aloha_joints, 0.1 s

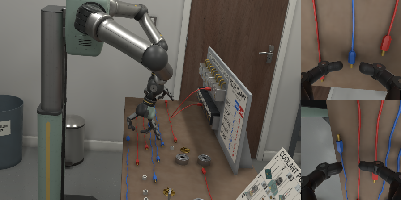R joints 74 42 -111 115 -72 -9 161, 311 -206 54, -28 -2 -96, 96 1 -28, 26, tips 0 -23 129, 23 102 129, 0 21 131, -23 103 129. L joints 83 52 -120 109 -56 -18 142, 429 286 44, 4 1 -100, -100 3 -4, 26, tips 0 23 129, 23 -102 129, 0 -21 131, -23 -103 129. Torso joints 891. Base. Camera 212 -1855 818, 8 94 -34, 99 -5 9
[1.443, 0.904, -2.099, 1.904, -0.975, -0.313, 2.479, 0.21, 0.000, 0.023, 0.129, 0.023, -0.102, 0.129, 0.000, -0.021, 0.131, -0.023, -0.103, 0.129, 1.298, 0.738, -1.942, 2.007, -1.255, -0.158, 2.807, 0.21, 0.000, -0.023, 0.129, 0.023, 0.102, 0.129, 0.000, 0.021, 0.131, -0.023, 0.103, 0.129, 0.891, 0.000, 0.000, 0.000]

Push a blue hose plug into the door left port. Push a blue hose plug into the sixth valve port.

[1.443, 0.904, -2.099, 1.905, -0.975, -0.313, 2.479, 0.21, 0.000, 0.023, 0.129, 0.023, -0.102, 0.129, 0.000, -0.021, 0.131, -0.023, -0.103, 0.129, 1.274, 0.730, -1.949, 1.973, -1.238, -0.161, 2.773, 0.21, 0.000, -0.023, 0.129, 0.023, 0.102, 0.130, 0.000, 0.022, 0.131, -0.023, 0.102, 0.129, 0.891, 0.000, 0.000, 0.000]
